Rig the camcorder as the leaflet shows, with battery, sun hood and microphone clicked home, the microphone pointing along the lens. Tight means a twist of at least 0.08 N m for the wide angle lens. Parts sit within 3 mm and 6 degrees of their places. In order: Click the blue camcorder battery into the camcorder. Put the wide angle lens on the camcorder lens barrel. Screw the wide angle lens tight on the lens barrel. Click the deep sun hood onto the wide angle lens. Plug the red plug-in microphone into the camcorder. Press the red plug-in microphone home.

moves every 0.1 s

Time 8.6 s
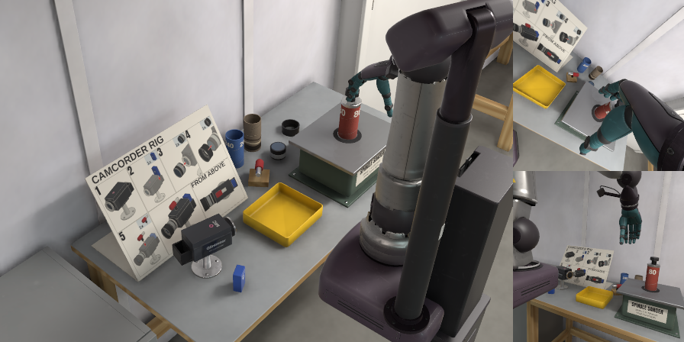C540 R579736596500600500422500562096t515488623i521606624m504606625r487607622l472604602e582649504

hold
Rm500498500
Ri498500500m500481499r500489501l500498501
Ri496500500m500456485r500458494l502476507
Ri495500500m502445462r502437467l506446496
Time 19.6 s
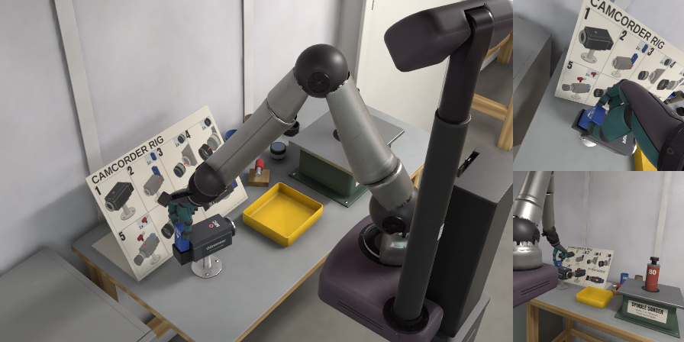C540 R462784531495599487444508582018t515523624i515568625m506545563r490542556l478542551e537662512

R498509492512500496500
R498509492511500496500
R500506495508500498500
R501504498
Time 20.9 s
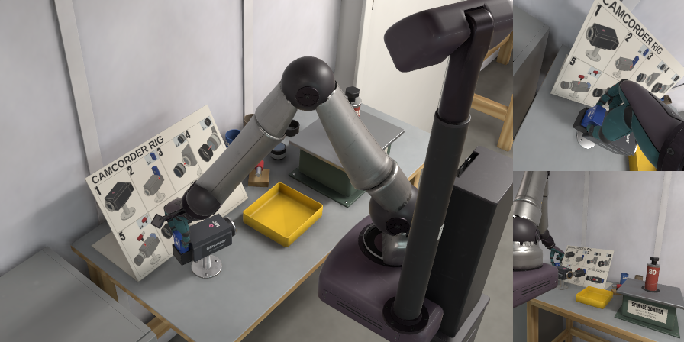C540 R461788529500600501444499583023t515520624i515571625m506545563r490542556l478542551e531665507

Ri500510500m500499507r500497503l501497503
Rt500496500i500506500m500498507r500499506l500499504
Rm500500506r500500504l500499503
Rt500501500m500500505r500500503l501499505
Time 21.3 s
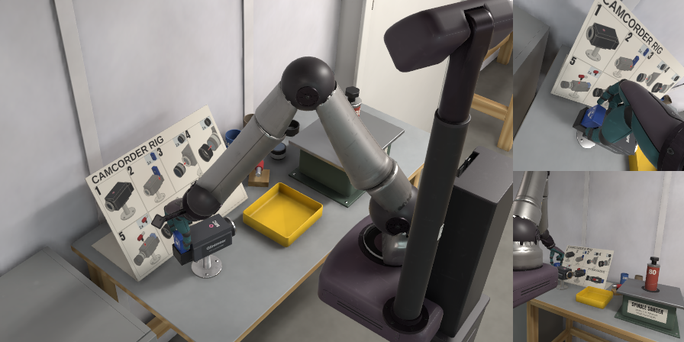C540 R461788529500600501444499583033t515514624i515580625m506543570r490540561l478540554e531665507

Rr500500502
R501493500r500500502l501500504
R501483500m500500501r500500502l500500502
R505475496499500501500r500500502
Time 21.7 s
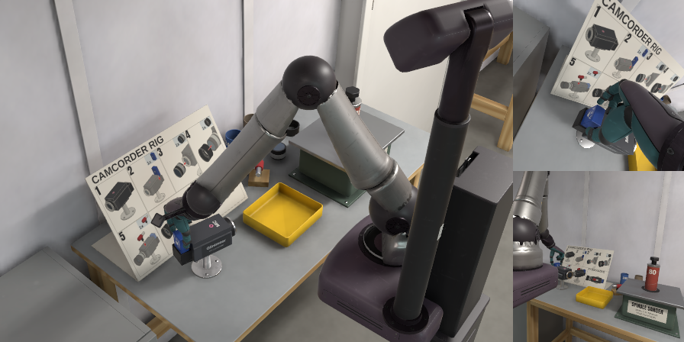C540 R461786529500600501444499583032t515514624i515580625m506543574r490540564l479539559e532664507

R511473489497500504500r500500502
R516480483496500505500
R518489481495500506500
R514501484
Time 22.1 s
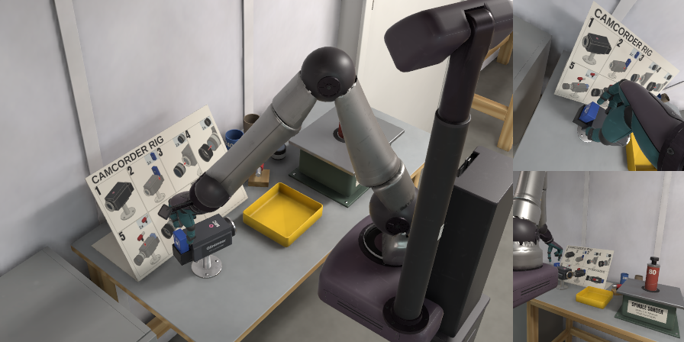C540 R464779524495600497444500583032t515514624i515580625m506543574r490540566l479539560e540659506

R509511491498500503500
R505518496
R503523499
R503523499
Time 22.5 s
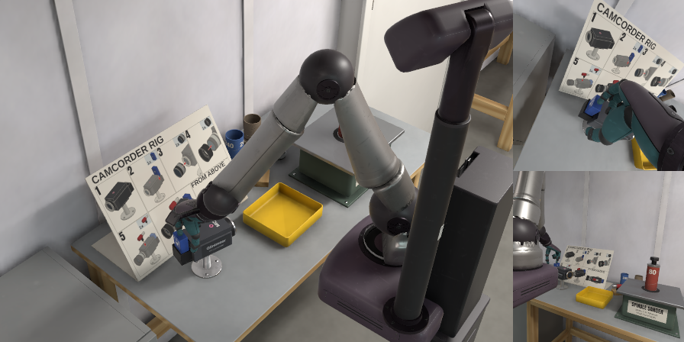C540 R466783522492600496444499583032t515514624i515580625m506543574r490540566l479539560e538660505

R504523498
R504523497
Ri500499500
Ri501499501
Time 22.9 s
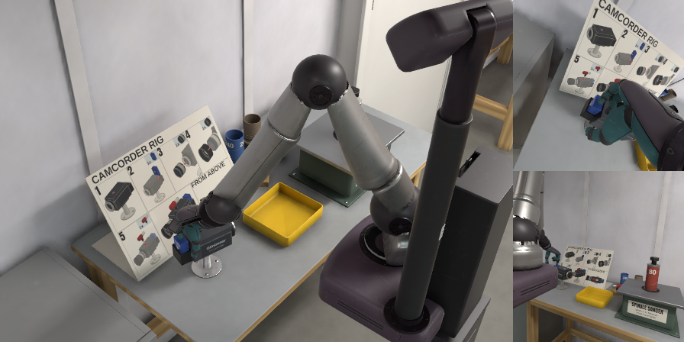C540 R466787522490599497444497583032t515514624i514580625m506543574r490540566l479539560e535662503

R503513499i501498501
R503513499497499497500
hold
Ri502497501
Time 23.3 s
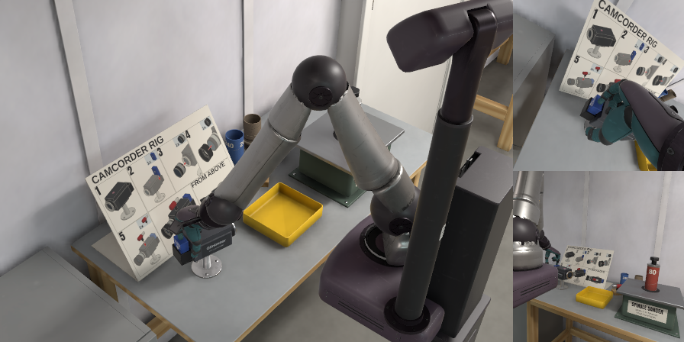C540 R466787522490599498444496583032t515514624i514580625m506543574r490540566l479539560e535662503

R503510499
R503497500i502497502
R504484504497501496500
R509477521497505497500i501496501
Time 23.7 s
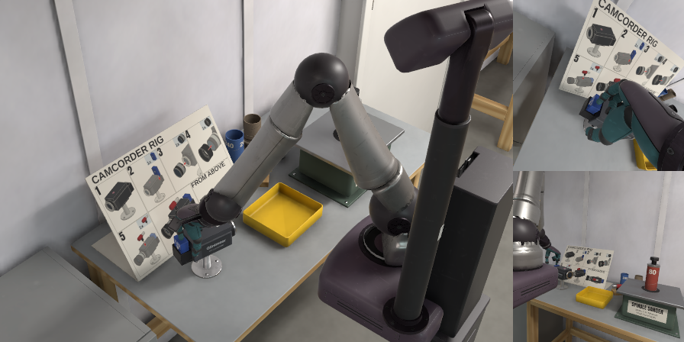C540 R467785522492600497444498583031t515514624i516578627m506543574r490540566l479539560e537661504

R516474540498509498500i500499500
R524483555499513498500i499501499e519490512
R526492562500514498500
R526499565500515498500
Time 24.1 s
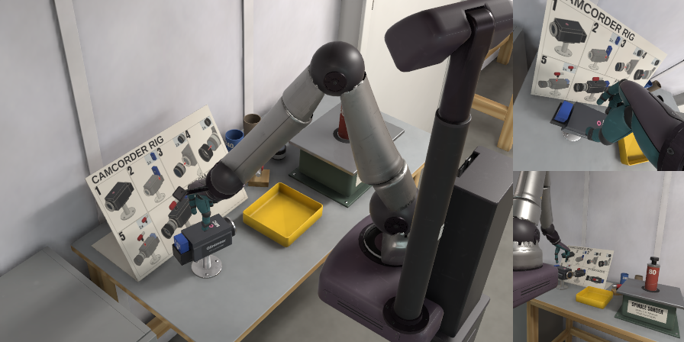C540 R474779540494600496456500590031t515514624i515579626m506543574r490540566l479539560e544657508

R527502566500515498500
R528503567500515499500
R528505566500515499500
R528507566501515499500
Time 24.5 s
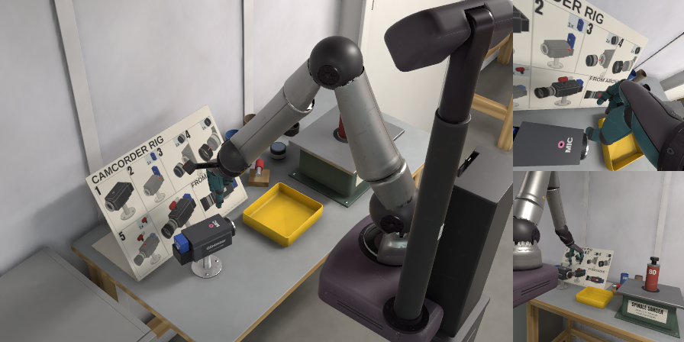C540 R482781562495600497473501596031t515514624i515579626m506543574r490540566l479539560e544658514

R527509566501515498500
R527510565500515498500e489512524
R527511565500515498500
R528511565500515499500
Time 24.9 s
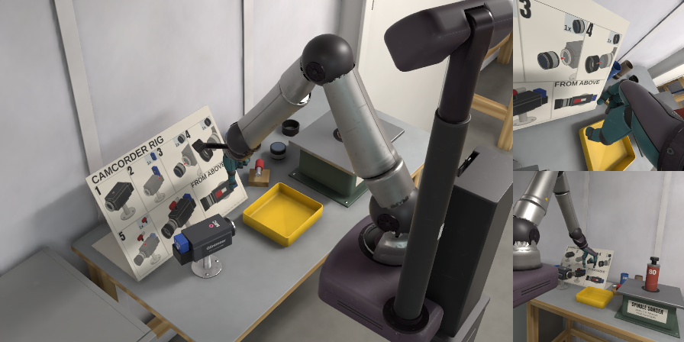C540 R491784583497600498490502599031t515514624i515579626m506543574r490540566l479539560e541662523

R528512565501515499500
R528512565501515499500
R528512565501515499500
R528512565501514499500
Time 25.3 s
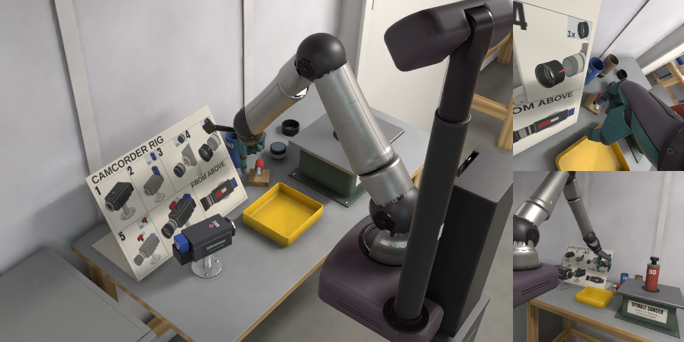C540 R500789605498600499507502600031t515514624i515579626m506543574r490540566l479539560e539667534

R528513565500514499500e498524538
R528513564500514499500
R528514564501515499500
R528514564501515499500
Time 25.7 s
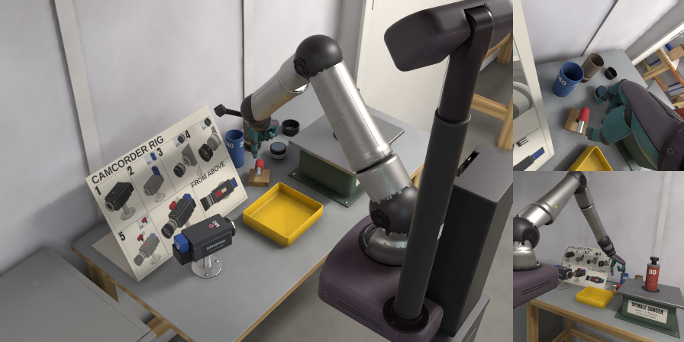C540 R509793627499600499523501597031t515514624i515579626m506543574r490540566l479539560e539675547

R528516563501515499500
R530517562501515499500
R531519559501515499500e505539537
R530519551501514500500e505537532
